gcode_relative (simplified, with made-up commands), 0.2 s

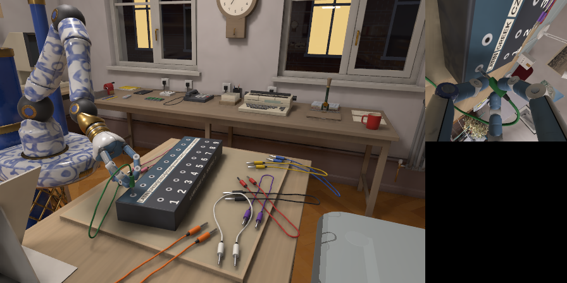R 592 -93 121, 81 -18 -55, 56 -2 83, 15, tips 0 -21 147, 13 4 145, -12 5 145. Base. Camera 1095 -556 478, -45 82 -36, 87 49 1

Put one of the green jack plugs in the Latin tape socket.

G91 G1 X-0.8 Y0.6 Z-2.0 A0.0 B0.0 C0.0 S0.6
